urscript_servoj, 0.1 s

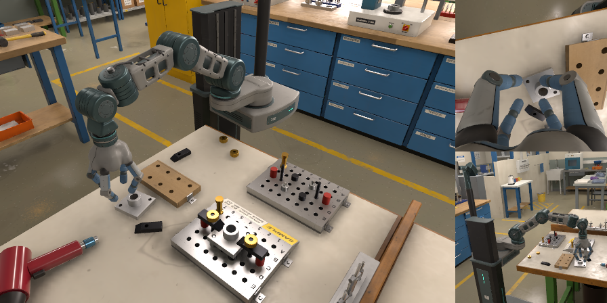R joints 92 -12 50 56 0 73 -120, 145 -668 77, 0 0 -100, 76 65 0, 53, tips 0 -36 157, 36 0 157, 0 36 157, -36 0 157. Torso joints 582. Base. Camera 838 -917 703, -57 56 -60, 70 72 0
servoj([1.5990, -0.2029, 0.8766, 0.9828, -0.0075, 1.2807, -2.0993])
rq_move(171)
set_thumb([0.000, -0.036, 0.157])
set_index([0.036, 0.000, 0.157])
set_middle([0.000, 0.036, 0.157])
set_ring([-0.036, 0.000, 0.157])
set_torso([0.582])
set_base([0.000, 0.000, 0.0000])

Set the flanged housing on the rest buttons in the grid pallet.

servoj([1.6072, -0.2223, 0.8692, 1.0392, -0.0064, 1.2320, -2.1328])
rq_move(170)
